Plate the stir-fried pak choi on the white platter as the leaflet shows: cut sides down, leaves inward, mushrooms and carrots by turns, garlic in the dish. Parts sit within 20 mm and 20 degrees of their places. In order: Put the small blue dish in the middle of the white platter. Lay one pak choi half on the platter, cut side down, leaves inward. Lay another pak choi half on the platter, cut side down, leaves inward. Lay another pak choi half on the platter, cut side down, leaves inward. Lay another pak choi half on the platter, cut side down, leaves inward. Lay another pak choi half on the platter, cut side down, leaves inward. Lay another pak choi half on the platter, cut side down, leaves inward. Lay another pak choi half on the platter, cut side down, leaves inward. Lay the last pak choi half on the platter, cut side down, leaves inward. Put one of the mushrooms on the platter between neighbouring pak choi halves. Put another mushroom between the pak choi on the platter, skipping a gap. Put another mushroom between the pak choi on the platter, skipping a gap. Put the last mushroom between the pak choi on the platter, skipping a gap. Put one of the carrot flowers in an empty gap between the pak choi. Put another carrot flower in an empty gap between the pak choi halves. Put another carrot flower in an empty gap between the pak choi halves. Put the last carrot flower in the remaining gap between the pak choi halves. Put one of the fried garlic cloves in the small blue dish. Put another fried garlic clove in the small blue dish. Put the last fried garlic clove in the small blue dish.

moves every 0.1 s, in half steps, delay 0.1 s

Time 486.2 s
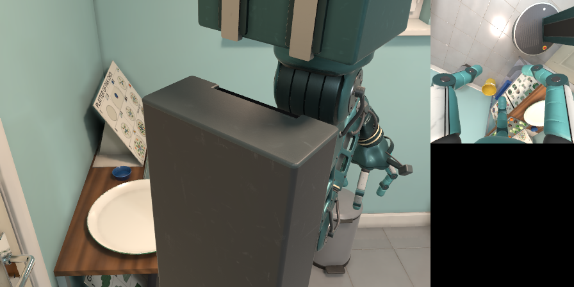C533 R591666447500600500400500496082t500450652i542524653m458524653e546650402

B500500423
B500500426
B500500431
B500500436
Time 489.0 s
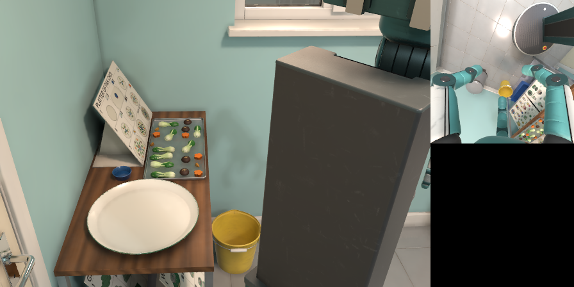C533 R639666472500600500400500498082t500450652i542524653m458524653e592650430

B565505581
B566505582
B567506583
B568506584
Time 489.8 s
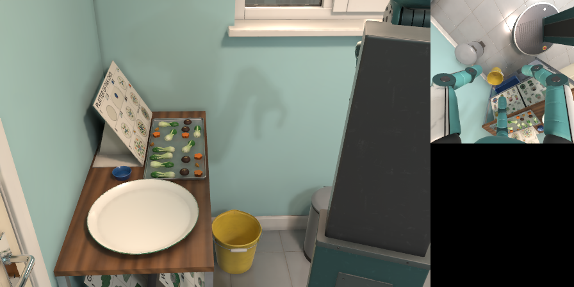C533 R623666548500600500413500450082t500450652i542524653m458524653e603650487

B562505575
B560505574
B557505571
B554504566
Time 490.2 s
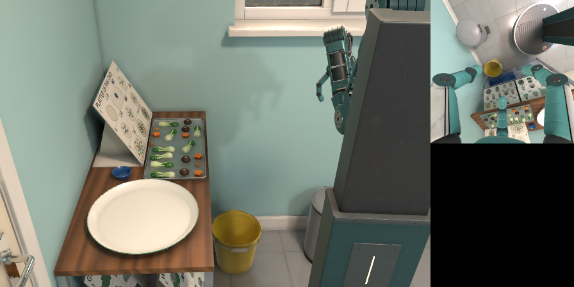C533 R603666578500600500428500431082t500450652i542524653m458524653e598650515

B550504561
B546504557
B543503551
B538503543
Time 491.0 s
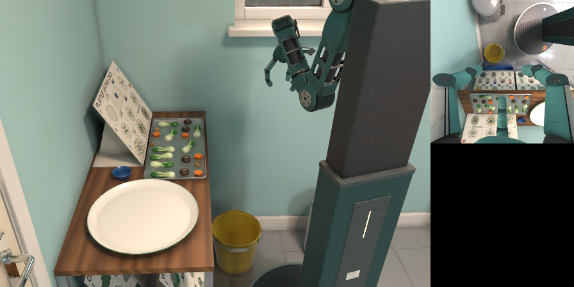C533 R563666611500600500455500411082t500450652i542524653m458524653e579650549

R503498498 B514501512
B508501508
hold
B501501506
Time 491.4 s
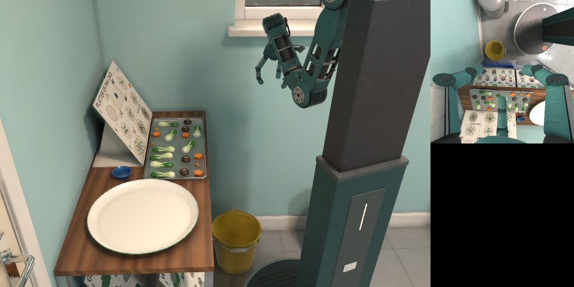C533 R557666615500600500459500409082t500450652i542524653m458524653e576650554

B502501514
B504501523
B505501529
R497502502 B507501536
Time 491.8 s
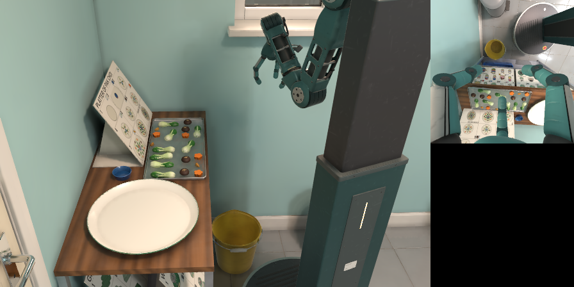C533 R554666614500600500462500408082t500450652i542524653m458524653e574650555

B509501543
B510501549
B511501554
B512501560
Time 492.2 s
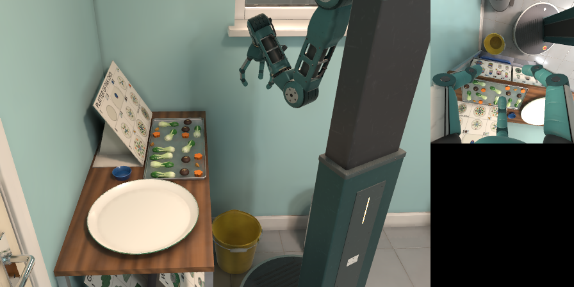C533 R539666612500600500474500403082t500450652i542524653m458524653e568650555

B513502565
B514502570
R497500499 B514502573
B515502576
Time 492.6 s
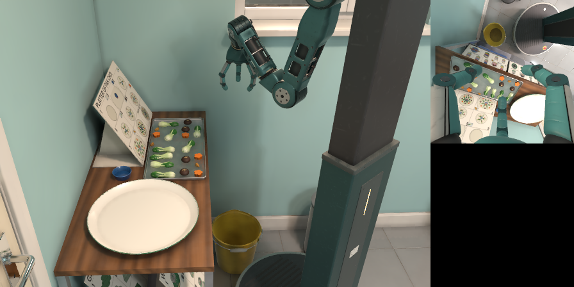C533 R519666604500600500495500400082t500450652i542524653m458524653e559650555

B515502579
B516502580
B515502579
B515502578
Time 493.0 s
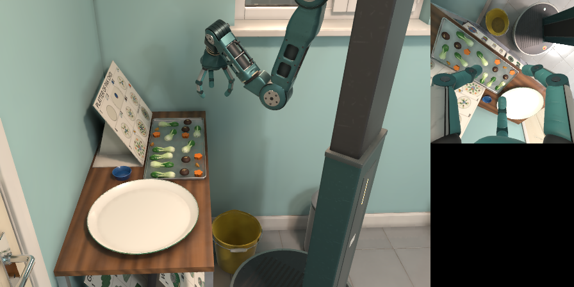C533 R497666590500600500519500402082t500450652i542524653m458524653e547650552

B515502578
B515502576
B514502572
B513502568
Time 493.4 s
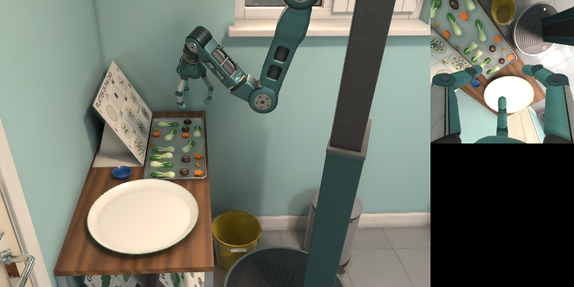C533 R479666571500600500543500410082t500450652i542524653m458524653e537650546

B512502565
B511502560
B510502554
R501500502 B509502548
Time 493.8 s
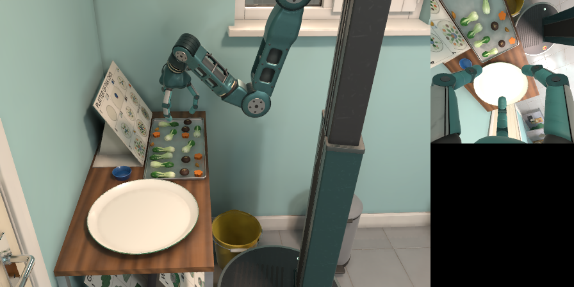C533 R468666552500600500560500420082t500450652i542524653m458524653e530650540

B508502543
B506502536
B504502528
B503502521
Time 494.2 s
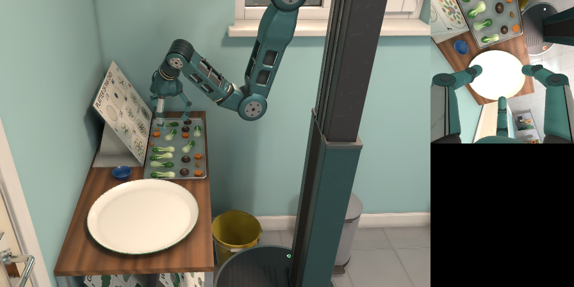C533 R463666539500600500570500429082t500450652i542524653m458524653e527650535

B502502514
R501500502
hold
hold
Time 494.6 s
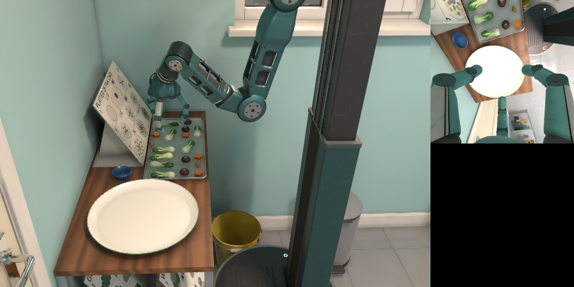C533 R462666535500600500573500431082t500450652i542524653m458524653e526650533

hold
R479510507500504500500 B500500500
R453520515500510500500
R430528523500514500500
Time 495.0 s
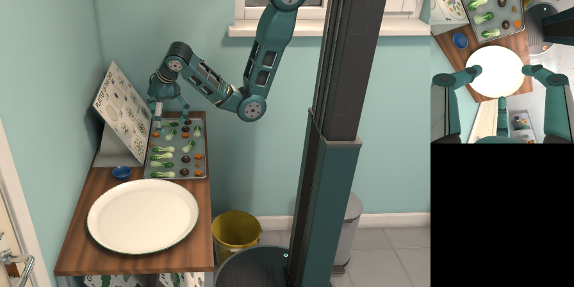C533 R461667536500600500572500431082t500450652i542524653m458524653e525649533

R418534530500516500500
R415538532501516502500
R414536531501516502500
R416536530501514502500
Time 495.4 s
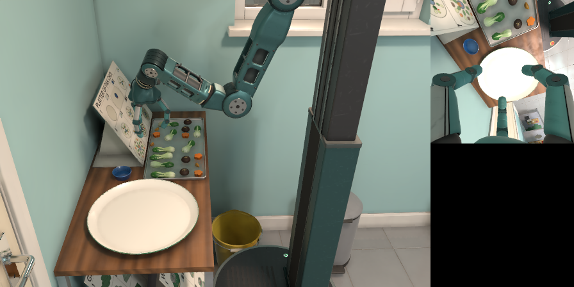C533 R444674541501600500564500423082t500450652i542524653m458524653e514646534

R414536531499514503500
R414536531499514503500
R416534530501514502500
R427530525501510502500
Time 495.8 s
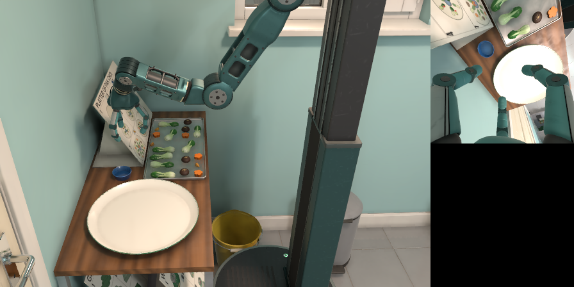C533 R426682548501600500555499417082t500450652i542524653m458524653e499639536

R444522518502508503500
R469512511
hold
hold
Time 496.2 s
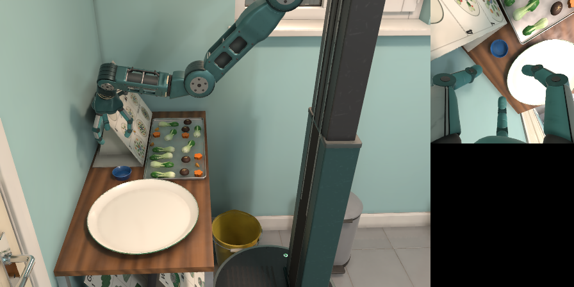C533 R414687552500600500550500413082t500450652i542524653m458524653e489631537

hold
hold
R500508500e500506500
R500520500e498518501
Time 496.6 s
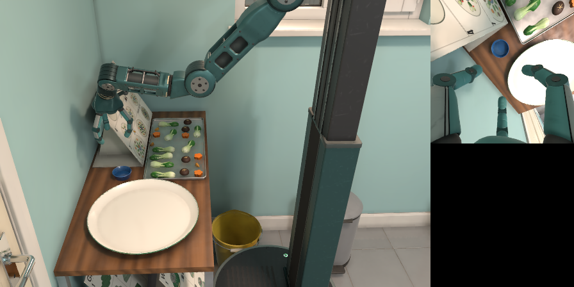C533 R414687552500600501550501413082t500450652i542524653m458524653e489631537

R500532500e498532501
R500542500e498540501
R500552500e498540501
R500546500e500538500
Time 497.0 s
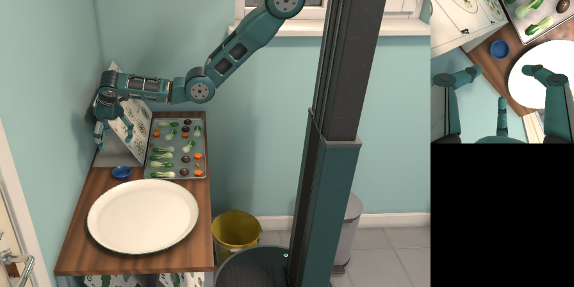C533 R414694552500600501550501413082t500450652i542524653m458524653e489637537

R500538500e498538501
R500536500e498538501
R500538500e498538501
R500538500e498538501
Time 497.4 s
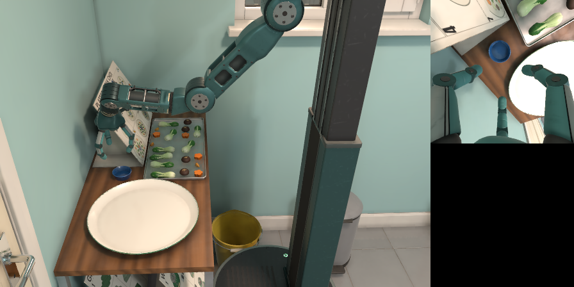C533 R414704552500600501550501413082t500450652i542524653m458524653e489645537

R500536500e500540500
R500540500e500540500
R500540500e498540501
R500538500e498540501
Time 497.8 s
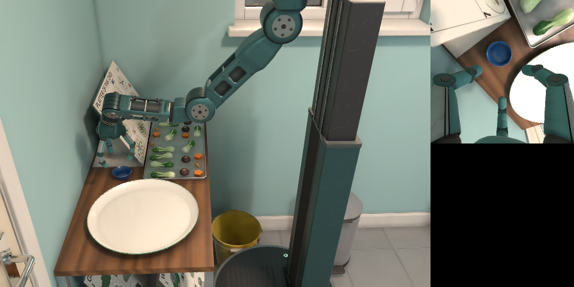C533 R414712552500600501550501413082t500450652i542524653m458524653e489654537

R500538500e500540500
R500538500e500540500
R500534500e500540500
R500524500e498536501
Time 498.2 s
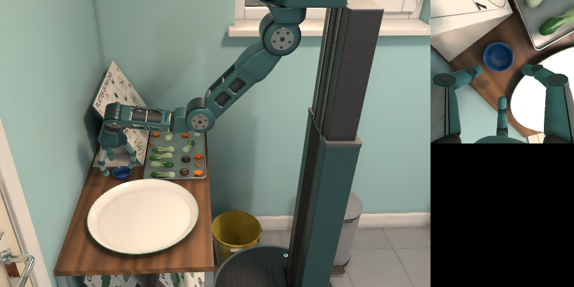C533 R414720552500600501550501413082t500450652i542524653m458524653e489662537

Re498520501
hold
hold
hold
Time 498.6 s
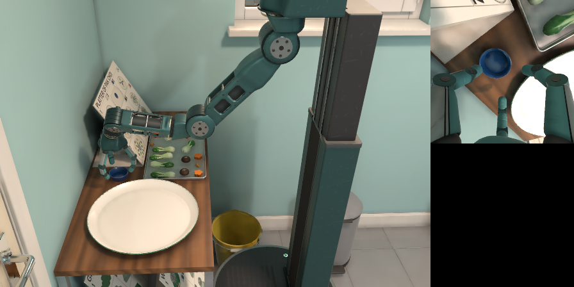C533 R414723552500600501550501413082t500450652i542524653m458524653e489667537

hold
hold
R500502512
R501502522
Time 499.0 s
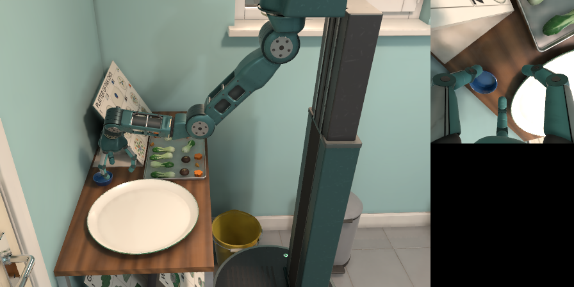C533 R414723552500600501550501413082t500450652i542524653m458524653e489667537

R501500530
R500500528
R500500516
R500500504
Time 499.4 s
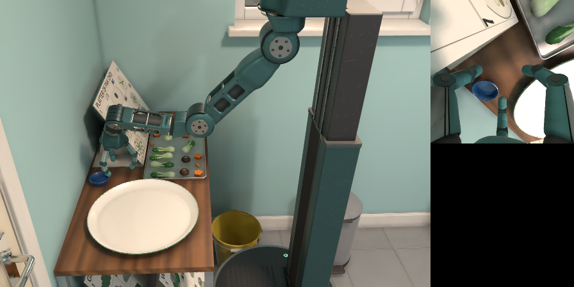C533 R414724558500600501550501413082t500450652i542524653m458524653e489667539

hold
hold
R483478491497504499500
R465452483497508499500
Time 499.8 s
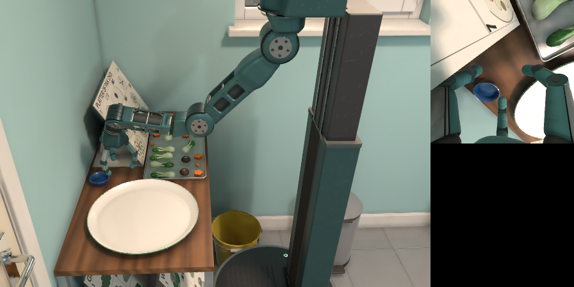C533 R414724558500600501550501413082t500450652i542524653m458524653e489667540

R450430478500512500500
R446424473500514500500
R448428474500514500500
R459440480500512500500
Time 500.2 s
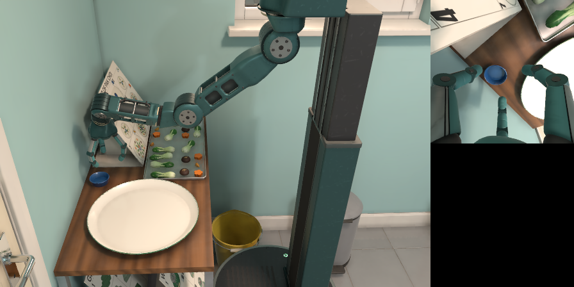C533 R404710554500600499543500410082t500450652i542524653m458524653e478656538

R478466490
hold
hold
hold
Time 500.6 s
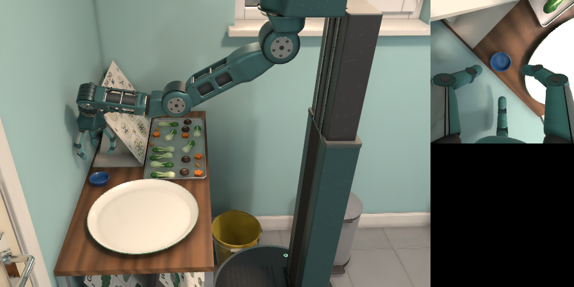C533 R399702551500600499538500407082t500450652i542524653m458524653e472647536

R500504500
R500516500e499514498
R500532500e499530498
R500546500e499540498
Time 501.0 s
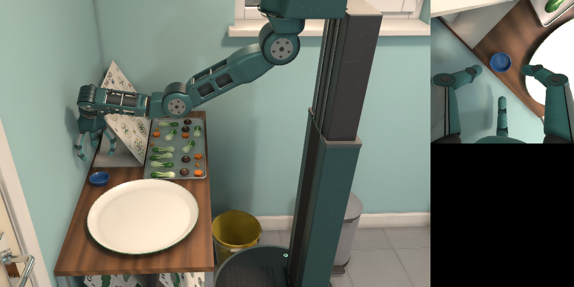C533 R399705551500600500538500407082t500450652i542524653m458524653e472648536

R500548500e500540500
R500542500e500536500
R500534500e497534499
R500532500e497536499
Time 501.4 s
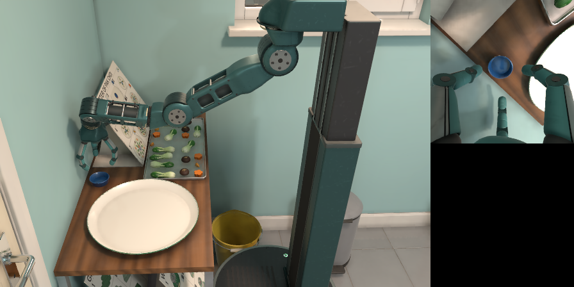C533 R399715551500600499538500407082t500450652i542524653m458524653e472656536

R500536500e500538500
R500536500e500538500
R500534500e500536500
R500526500e497536499
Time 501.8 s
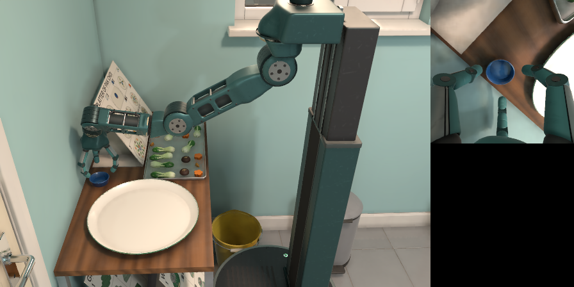C533 R399722551500600499538500407082t500450652i542524653m458524653e472664536

Re497524499
hold
hold
hold
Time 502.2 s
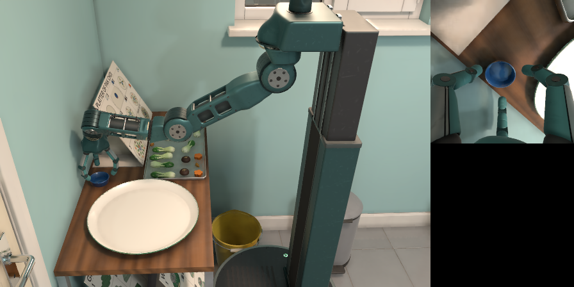C533 R399724551500600499538500407082t500450652i542524653m458524653e472669536

hold
R501522497502500499500
R502542496
R502546496
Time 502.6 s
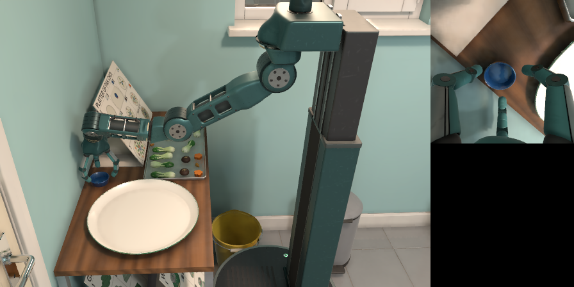C533 R399728550500600500538500407082t500450652i542524653m458524653e471669536

R501538497
R499524498
R500514500
hold
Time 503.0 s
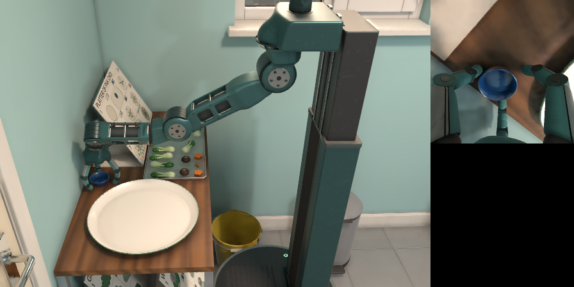C533 R399734550500600500538500407082t500450652i542524653m458524653e471669535

hold
Rt500503500i498499500m502499500
Rt500508496i493496495m507496495
Rt500512490i490494490m510494490
Rt500511488i490494488m510494488
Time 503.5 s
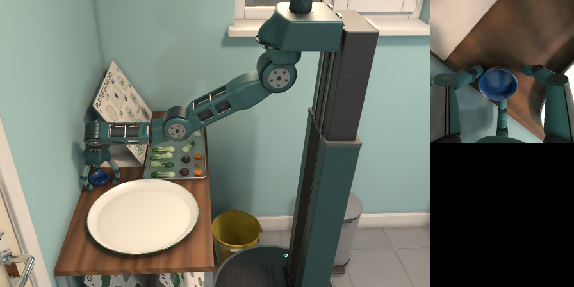C533 R399735550500600500538500407076t500454652i540523652m460523652e471668535

R500500500t500505495i496497493m500500501
Rt500500503i498499496m501499502
Rt500504503i498499502m507496500
Rt500506500i494497501m513492494
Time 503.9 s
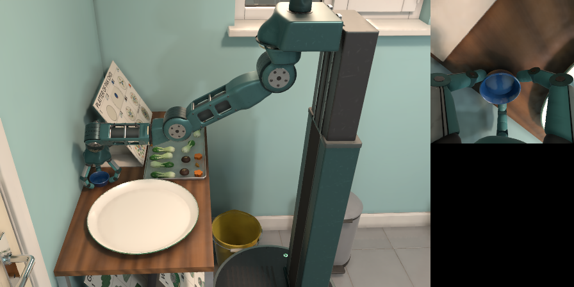C533 R399735550500600500538500407063t500460644i531518641m463522647e471669535

Rt500507498
Ri494497499m510495496
hold
hold
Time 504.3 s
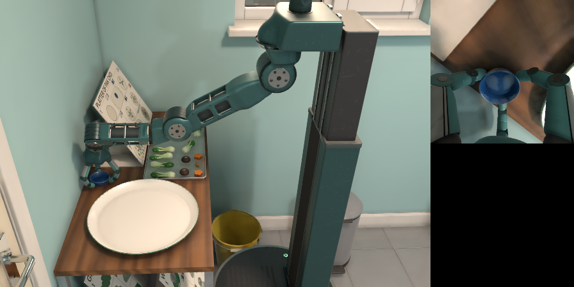C533 R399735550500600500538500407060t500460647i530517643m466520645e471669535

hold
R500494500
R500488500
R500476500
R500464500
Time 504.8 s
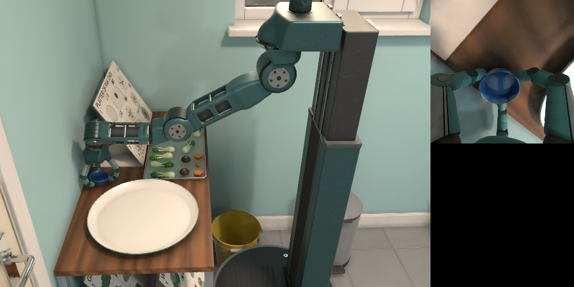C533 R399733550500600500538500407060t500460647i530517643m466520645e471669535

R500454500
R502452499t500508498i495497498m508496498
R502468499
hold
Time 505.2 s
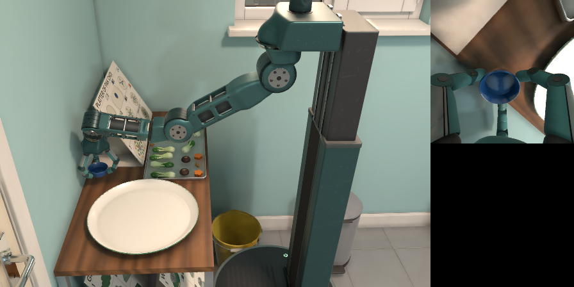C533 R399724550500600500538500407060t500460647i530517643m465520645e472670535

hold
hold
R519500480500496500500
R542500456500490500500
R562500435500486500500
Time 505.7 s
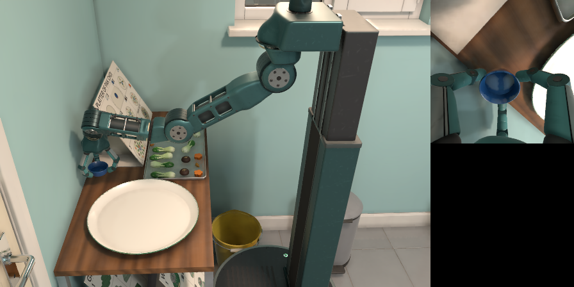C533 R400723548500600500539500408060t500460647i530517643m465520645e473672535

R574500423500484500500
R578500419499482498500
R576500420499480498500
R576502420499478498500
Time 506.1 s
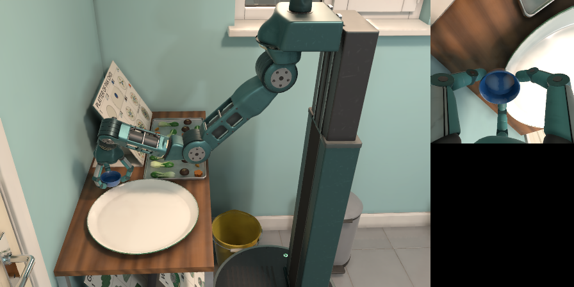C533 R415723533499600500550500413060t500460647i530517643m465520645e486687528

R578502419499478498500t500508497i495496497
R578500419501476497500
R575500421501474497500
R564500431499478498500
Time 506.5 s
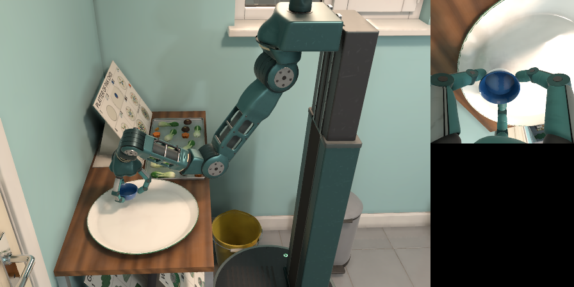C533 R432723516500600500563501423060t500460646i530517642m465520645e499696521

R552500445499482498500
R529500470499490498500
hold
hold
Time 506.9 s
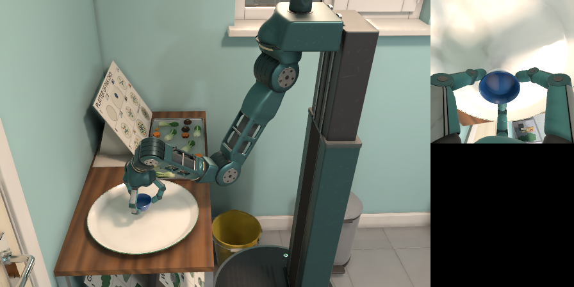C533 R443723504500600500573500432060t500460646i530517642m465520645e507699518

hold
hold
R500500500
R502510499
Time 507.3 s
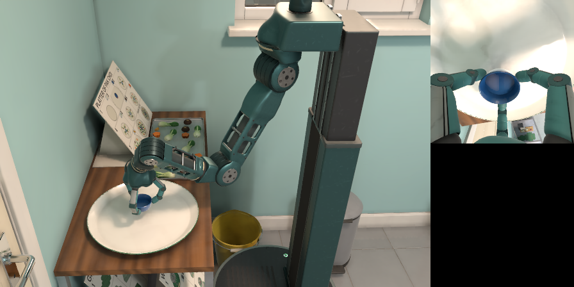C533 R443724504500600500573500432060t500460646i530517642m465520645e507699518

R502526496
R502538496
R502538499
R500528500
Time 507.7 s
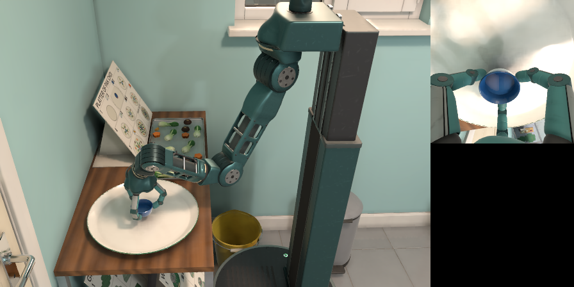C533 R444729504501600500573500432060t500460646i530517642m465520645e509700519

R500518500
Rt500504499i497498499m504498499
R500502500t500499500i499500500m501500500
Rt500499502i501500502m499500502
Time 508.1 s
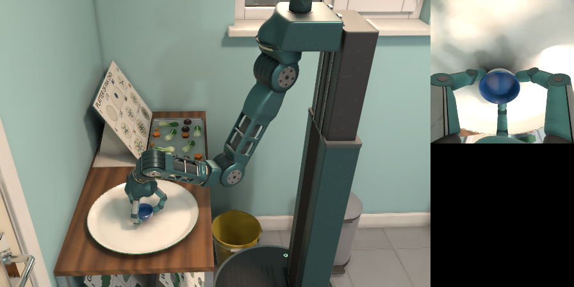C533 R444733504501600500573500432060t500460646i530517642m465520645e510701520

Rt500499502i502501503m499501503
Rt500499504i502501504m498501504
Rt500498504i502501504m498501504
Rt500494504i507504507m495503504
